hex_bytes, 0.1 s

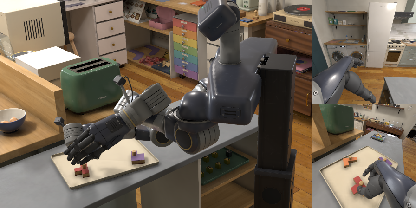R -322 970 1693, -34 89 29, 64 0 76, 20, tips 15 23 124, 15 71 125, 6 44 74, -10 41 66, -21 39 60. L -232 678 1237, -64 74 21, 53 22 82, 96, tips 15 12 123, 21 -106 124, 4 -106 125, -13 -107 122, -28 -104 102. Base. Camera 1038, -2 41 91, 100 5 0

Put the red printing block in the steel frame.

800800800800800800CB7800800800800800800800800800800800800800800800800800800800800800000800800800800800800800800800800800800800800800800800800
